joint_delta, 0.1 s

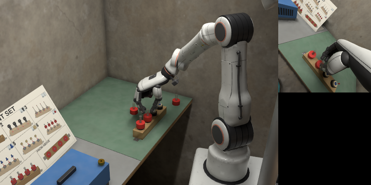R joints 53 5 126 42 48 -114, 438 -286 109, 3 0 -100, 99 13 3, 19, tips 21 46 176, 34 87 178, 9 87 178, -14 58 88, -30 56 80. Torso joints 568. Base. Camera 115 1012 959, 24 -84 -49, -96 -27 -1

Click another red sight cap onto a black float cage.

R498481482462522543500t500500500i500500500m500500500r500500503l500500502 B500500500
